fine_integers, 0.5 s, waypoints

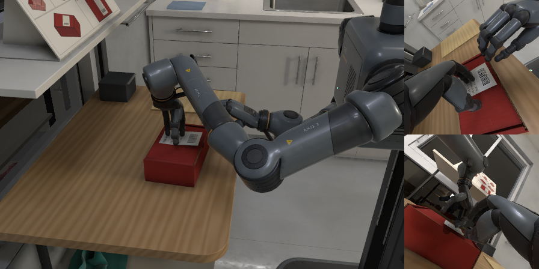R 470 -50 895, 85 -2 -52, 52 -1 85, 26, tips 17 26 123, 25 68 124, 6 68 125, -15 69 121. L 562 -7 879, -9 18 -98, -5 98 19, 55, tips 17 -13 124, 27 -81 125, 6 -87 126, -16 -81 121. Base. Camera 372 998 1487, 10 -85 -51, -99 -12 1
47040,-4967,89543,16094,15857,8836,2603,1687,2575,12328,2546,6821,12445,560,6835,12460,-1452,6860,12091,56188,-709,87906,955,-30427,-2864,5466,1683,-1284,12364,2662,-8057,12470,560,-8743,12619,-1565,-8116,12084,0,0,0

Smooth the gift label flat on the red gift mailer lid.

47109,-15543,90848,15135,19670,8735,3669,1683,2055,12328,2561,7279,12446,560,7295,12462,-1466,7320,12092,53062,-482,87247,903,-30293,-3095,5490,1691,-1270,12365,2656,-8098,12471,560,-8670,12627,-1558,-8132,12086,0,0,-2
